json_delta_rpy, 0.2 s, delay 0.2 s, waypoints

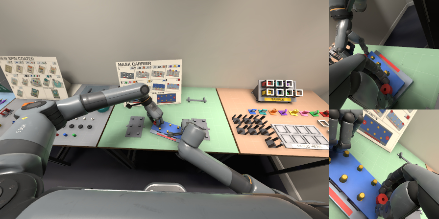R 419 -98 45, 1 1 -100, 99 -14 1, 19, tips 17 29 123, 25 66 124, 6 65 125, -13 42 57. L 481 69 46, 0 0 -100, 55 83 0, 19, tips 17 -31 123, 25 -66 125, 6 -65 124, -13 -42 57. Base. Camera 126 2 618, 62 2 -78, 3 -100 0

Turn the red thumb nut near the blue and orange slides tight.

{"right": {"position": {"x": -0.4, "y": 0.9, "z": 0.7}, "rotation": {"roll": -0.5, "pitch": 0.5, "yaw": -8.5}, "grip": 0.25, "thumb": {"thumb_x": -0.3, "thumb_y": -2.8, "thumb_z": 0.2}, "index": {"index_x": 0.0, "index_y": 3.6, "index_z": 0.7}, "middle": {"middle_x": 0.0, "middle_y": 3.6, "middle_z": 0.4}, "ring": {"ring_x": 0.2, "ring_y": -0.6, "ring_z": 0.5}}, "left": {"position": {"x": 0.4, "y": 0.1, "z": 0.0}, "rotation": {"roll": 0.0, "pitch": 0.0, "yaw": -9.0}, "grip": 0.25, "thumb": {"thumb_x": 0.0, "thumb_y": 2.4, "thumb_z": -0.2}, "index": {"index_x": 0.1, "index_y": -3.3, "index_z": -0.3}, "middle": {"middle_x": 0.0, "middle_y": -2.6, "middle_z": -0.8}, "ring": {"ring_x": 0.2, "ring_y": 0.6, "ring_z": 0.4}}}
